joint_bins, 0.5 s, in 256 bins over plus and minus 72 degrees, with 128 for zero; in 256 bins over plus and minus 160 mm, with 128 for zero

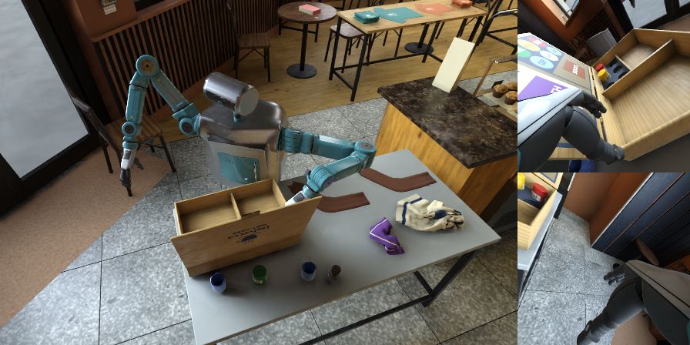R joints 27 147 -53 137 12 3 108, 348 -447 144, 0 0 -100, 100 0 0, 96, tips 15 -12 123, 21 106 124, 4 106 125. L joints 135 100 -112 137 98 -63 -8, 381 309 148, 1 0 -100, -70 71 -1, 69, tips 15 -5 124, 21 -89 125, 4 -89 125. Torso joints 196. Base. Camera 1146 409 1162, -68 -21 -70, -28 96 -2

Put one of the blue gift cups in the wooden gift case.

128 128 128 128 128 128 128 255 128 128 128 128 128 128 128 128 128 134 156 137 114 139 103 94 184 128 128 128 128 128 128 128 128 128 128 128 128 128
